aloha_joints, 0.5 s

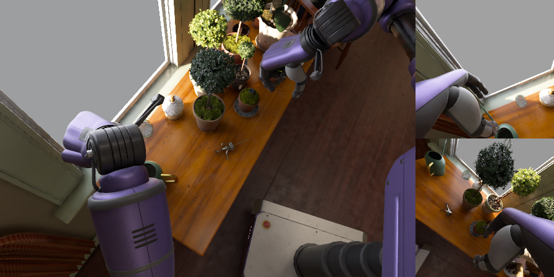R joints 62 73 -40 141 79 -109 70, 473 -461 241, -34 -2 -94, 91 -23 -33, 42, tips 26 33 218, 27 127 219, 11 76 130, -17 70 115, -38 68 105. L joints 81 8 -54 76 45 -87 51, 924 -45 298, -5 -20 -98, -99 12 3, 100, tips 27 -19 218, 41 -144 219, 11 -145 219, -17 -70 115, -38 -68 104. Torso joints 395. Camera 599 203 1062, 8 -42 -90, -95 -30 5
[1.413, 0.135, -0.950, 1.331, 0.792, -1.510, 0.884, 0.59, 0.027, -0.019, 0.218, 0.041, -0.144, 0.219, 0.011, -0.145, 0.219, -0.017, -0.070, 0.115, -0.038, -0.068, 0.104, 1.089, 1.274, -0.705, 2.452, 1.373, -1.898, 1.224, 0.25, 0.026, 0.033, 0.218, 0.027, 0.127, 0.219, 0.011, 0.076, 0.130, -0.017, 0.070, 0.115, -0.038, 0.068, 0.105, 0.395]

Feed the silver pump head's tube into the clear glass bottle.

[1.323, 0.103, -0.929, 1.254, 0.815, -1.329, 0.824, 0.58, 0.027, -0.020, 0.218, 0.041, -0.143, 0.219, 0.011, -0.144, 0.219, -0.017, -0.070, 0.116, -0.037, -0.068, 0.105, 1.343, 1.057, -1.116, 2.448, 1.239, -2.013, 1.602, 0.15, 0.027, 0.049, 0.216, 0.027, 0.115, 0.218, 0.011, 0.076, 0.126, -0.017, 0.070, 0.113, -0.037, 0.068, 0.102, 0.395]
